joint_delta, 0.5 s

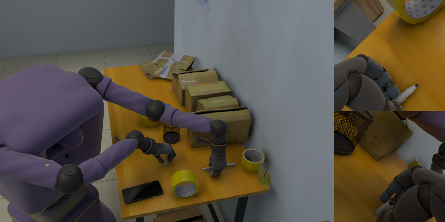R joints 89 -16 -93 71 -138 52 -129, 506 252 34, 11 13 -99, 64 75 17, 12, tips 17 24 105, 26 52 106, 7 52 106. L joints 78 20 -31 40 47 -87 -42, 688 325 4, -27 27 -93, -65 66 38, 3, tips 15 -18 107, 26 -36 97, 7 -36 97. Torso joints 193. Camera 1017 -539 940, -44 69 -57, 85 53 -1

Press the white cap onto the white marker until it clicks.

R500500500499501500499492t500504499i500492499m500493500 L496501502500502505497497t499477495i500501499m500509495
